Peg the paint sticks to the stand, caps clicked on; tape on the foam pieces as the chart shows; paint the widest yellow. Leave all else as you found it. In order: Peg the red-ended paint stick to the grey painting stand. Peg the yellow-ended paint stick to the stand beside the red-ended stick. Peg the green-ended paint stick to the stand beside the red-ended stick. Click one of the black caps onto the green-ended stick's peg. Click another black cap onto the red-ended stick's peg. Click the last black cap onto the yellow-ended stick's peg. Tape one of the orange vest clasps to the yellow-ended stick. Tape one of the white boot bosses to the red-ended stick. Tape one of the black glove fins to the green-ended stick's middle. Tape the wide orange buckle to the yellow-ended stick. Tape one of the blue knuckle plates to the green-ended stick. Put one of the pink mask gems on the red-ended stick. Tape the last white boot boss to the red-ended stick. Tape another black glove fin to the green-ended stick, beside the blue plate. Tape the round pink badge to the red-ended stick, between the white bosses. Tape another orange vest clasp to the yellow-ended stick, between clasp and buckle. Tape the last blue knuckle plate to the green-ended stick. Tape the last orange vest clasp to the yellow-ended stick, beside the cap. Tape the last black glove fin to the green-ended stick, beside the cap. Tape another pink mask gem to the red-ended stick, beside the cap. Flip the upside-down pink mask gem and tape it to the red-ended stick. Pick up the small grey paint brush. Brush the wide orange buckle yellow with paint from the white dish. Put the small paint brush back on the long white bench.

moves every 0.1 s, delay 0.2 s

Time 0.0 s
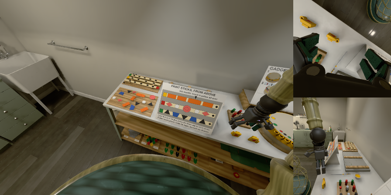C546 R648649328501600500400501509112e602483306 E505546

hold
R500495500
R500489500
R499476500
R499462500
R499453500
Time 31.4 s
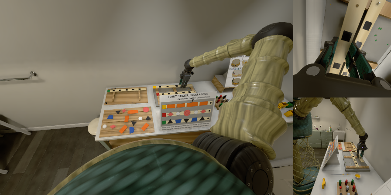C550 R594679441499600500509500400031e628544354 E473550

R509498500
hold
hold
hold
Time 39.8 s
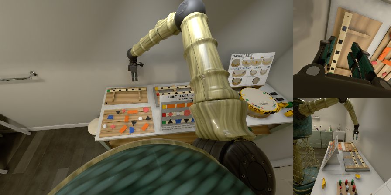C550 R472658443500600500507500400044e544528379 E473550

hold
hold
hold
R499508499
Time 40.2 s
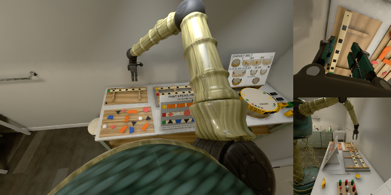C550 R472658442500600500507500400044e544528379 E473550

R499519499
R498537500
R498550500e487534511
R498555499e489537510
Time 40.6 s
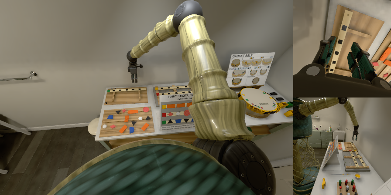C550 R471666443500600500507500400044e541533381 E473550

R498551500500500500500
R499540499
R499529499
R500521499
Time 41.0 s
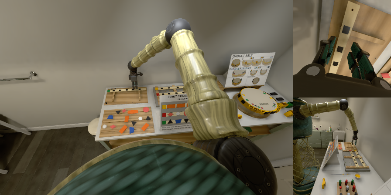C550 R470688442500600499507499400044e536548384 E473550

R500516499501500500478
R501510499
hold
hold
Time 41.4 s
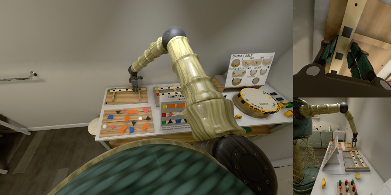C550 R470695442500600500507500400031e534553385 E473550

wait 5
R500500500
hold
hold
R500492500
R500481500
R503465499e515475496
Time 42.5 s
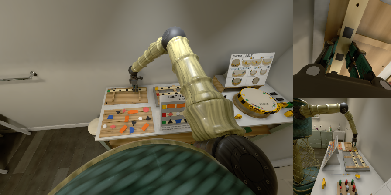C550 R471695442500600500507500400031e534552385 E473550

R510456496e523467494
R529464491e532467494
R548481485e541473494
R559494482e547478493
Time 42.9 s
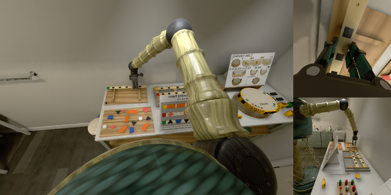C550 R474680442500600501507501400031e543539382 E473550

R562499482e546482492
R562501481499499500500e545485491
R561501481e545487490
R561501481e545490489
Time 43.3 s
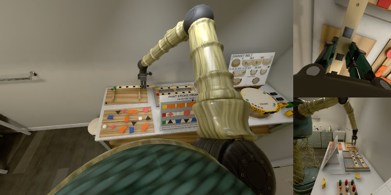C550 R495677435500600501507501400031e557532380 E473550

R560501481e545491487
R561501481
R560501482
R560501481
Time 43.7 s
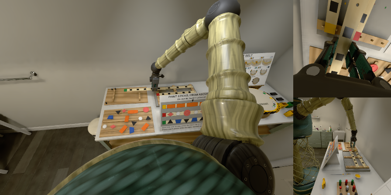C550 R525678426499600500508500400031e582526373 E473550

R561501481
R561500482e547499478
R561501482
R561501482
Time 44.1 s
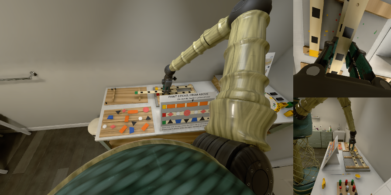C550 R548678419499600500508500400031e596524367 E473550

R560501481500499499500
R560500481e543502470
R559500482
R558501483
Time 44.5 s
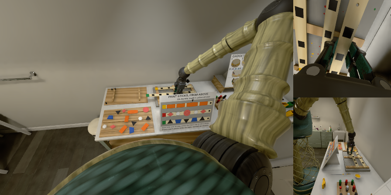C550 R578679410499600500509500400031e621524351 E473550

R552501485
R539500488499500499500
R525499492
R511499496
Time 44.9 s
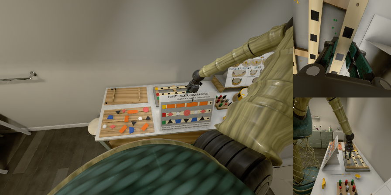C550 R601680403499600500509500400031e633525340 E473550

R502498499
hold
hold
hold
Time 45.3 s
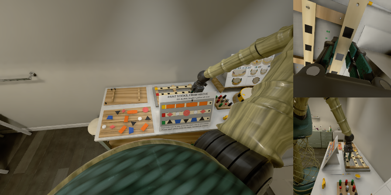C550 R604680401500600500509500400031e631523338 E473550

hold
R497499498
R497499498
R498499499
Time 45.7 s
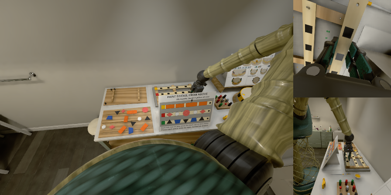C550 R603679401500600500509500400031e630522338 E473550

hold
hold
R500501500
R499502502e508510498
